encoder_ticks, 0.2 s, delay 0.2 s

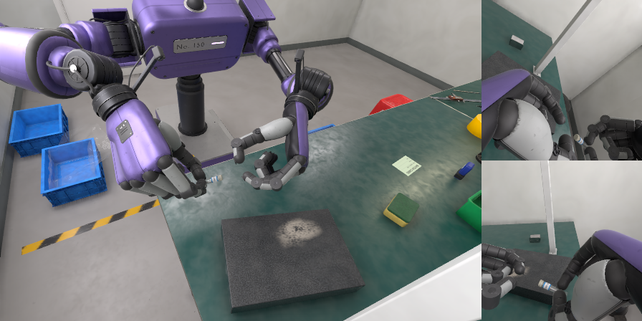R joints 138 57 -107 104 73 -42 88, 972 -301 139, 28 58 -77, 95 -29 12, 0, tips 30 67 195, 32 96 197, 12 79 109, -18 76 97, -39 74 88. L joints 89 2 -39 76 56 -61 83, 990 -211 165, -10 -94 -33, -97 2 24, 10, tips 30 -56 196, 33 -109 198, 8 -76 130, -17 -70 116, -37 -68 105. Torso joints 102. Camera 1315 -426 590, -59 39 -71, 47 88 9
3613,2694,832,3233,2873,1566,3050,0,30,67,195,32,96,197,12,79,109,-18,76,97,-39,74,88,3060,2075,1601,2912,2689,1352,2989,10,30,-56,196,33,-109,198,8,-76,130,-17,-70,116,-37,-68,105,102

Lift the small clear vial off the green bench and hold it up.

3613,2694,832,3233,2874,1566,3050,0,31,74,193,33,88,193,11,79,109,-18,76,97,-39,74,89,3092,2044,1590,2821,2771,1360,2910,10,30,-56,196,32,-109,198,9,-76,130,-17,-70,116,-37,-68,105,102
